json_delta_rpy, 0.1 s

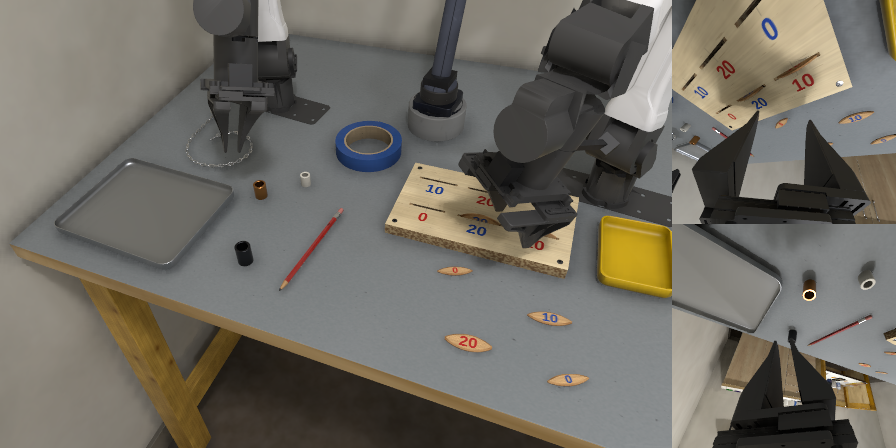R 321 -191 110, 46 15 -88, -67 71 -23, 16. L 250 206 63, 15 -29 -95, 64 76 -13, 62. Camera 793 268 568, -61 -38 -70, -49 87 -5

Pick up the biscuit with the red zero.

{"right": {"position": {"x": -9.2, "y": 13.4, "z": -0.3}, "rotation": {"roll": -0.7, "pitch": -4.0, "yaw": 6.2}}, "left": {"position": {"x": 5.2, "y": -5.0, "z": 0.3}, "rotation": {"roll": 1.0, "pitch": 1.7, "yaw": 6.0}}}
